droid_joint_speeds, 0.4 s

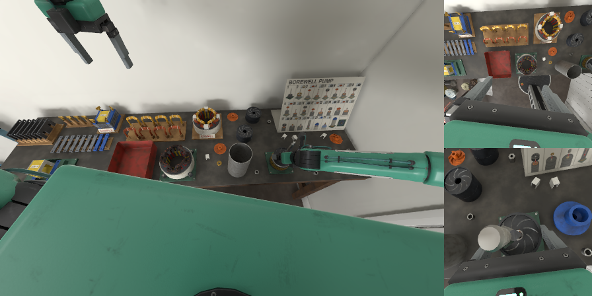R joints 77 53 -121 119 23 -50 -97, 509 -233 87, 49 13 -86, 26 -97 1, 95. L joints -16 121 30 114 122 -88 36, 460 385 526, 0 0 -100, 0 -100 0, 110. Torso joints 754. Base. Camera 120 12 749, 49 9 -86, 18 -98 0

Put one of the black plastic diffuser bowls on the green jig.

[0.00, 0.00, 0.00, 0.00, 0.01, 0.01, 0.00, 0.04, 0.00, 0.00, 0.00, 0.00, 0.00, 0.00, 0.00, 0.00, 0.000, 0.000, 0.000, 0.000]
